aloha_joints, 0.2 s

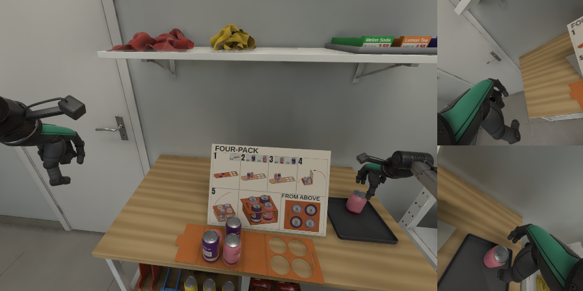R joints 40 51 -15 51 46 -55 5, 559 -610 979, 0 0 -100, 91 -42 0, 69, tips 15 5 124, 24 89 125, 6 89 125, -10 40 66, -22 39 60. L joints 56 59 -33 119 57 -97 45, 471 260 1205, -1 0 -100, -100 -9 1, 37, tips 15 -11 112, 15 -82 113, 6 -43 74, -10 -41 66, -21 -39 59. Torso joints 384. Base. Camera 98 -11 1467, 86 -11 -50, -12 -99 0
[0.984, 1.037, -0.583, 2.079, 0.997, -1.688, 0.791, 0.39, 0.015, -0.011, 0.112, 0.015, -0.082, 0.113, 0.006, -0.043, 0.074, -0.010, -0.041, 0.066, -0.021, -0.039, 0.059, 0.705, 0.887, -0.270, 0.890, 0.796, -0.968, 0.085, 0.72, 0.015, 0.005, 0.124, 0.024, 0.089, 0.125, 0.006, 0.089, 0.125, -0.010, 0.040, 0.066, -0.022, 0.039, 0.060, 0.384, 0.000, 0.000, 0.000]

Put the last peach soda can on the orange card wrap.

[0.985, 1.036, -0.584, 2.078, 0.996, -1.688, 0.790, 0.39, 0.015, -0.011, 0.112, 0.015, -0.083, 0.113, 0.006, -0.043, 0.074, -0.010, -0.041, 0.066, -0.021, -0.039, 0.059, 0.709, 0.863, -0.275, 0.846, 0.790, -0.932, 0.069, 0.61, 0.016, 0.015, 0.124, 0.024, 0.085, 0.125, 0.006, 0.084, 0.124, -0.010, 0.041, 0.064, -0.021, 0.039, 0.058, 0.384, 0.000, 0.000, 0.000]
